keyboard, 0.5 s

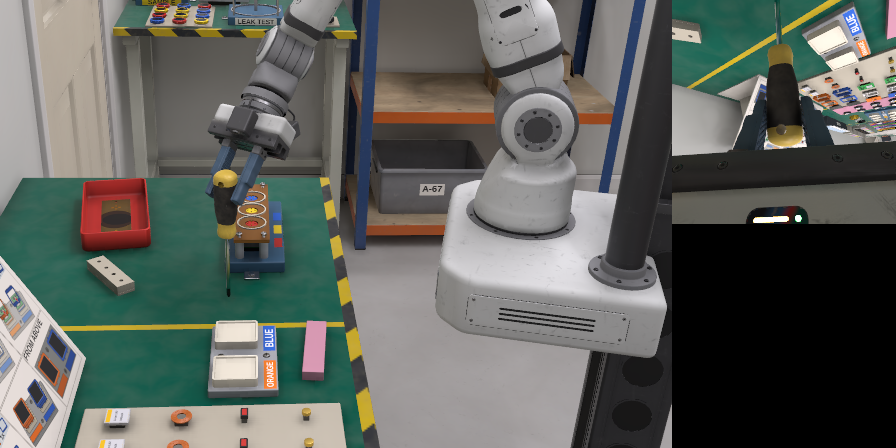R -135 517 1114, -33 72 -62, 88 1 -47, 32. Base. Camera 691, 2 45 89, 100 -4 0

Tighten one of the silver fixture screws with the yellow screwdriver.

> f4 i2 q1 l1 x32
